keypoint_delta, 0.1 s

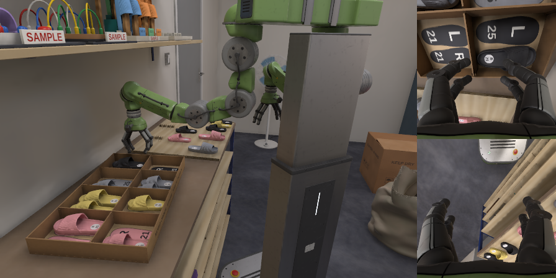R 321 412 1373, 0 100 0, -91 0 -41, 126, tips 18 -74 147, 18 74 147, -18 74 147, -18 -74 147. L -305 474 1109, 5 100 -2, -99 6 15, 57, tips 19 36 147, 18 -36 147, -18 -37 147, -18 37 147. Base. Camera 575, 0 36 93, 100 -1 0

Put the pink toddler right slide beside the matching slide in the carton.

R500500500500500500500500500 L523501561495499504503500500t500500500i500500500r500500500 B500500500
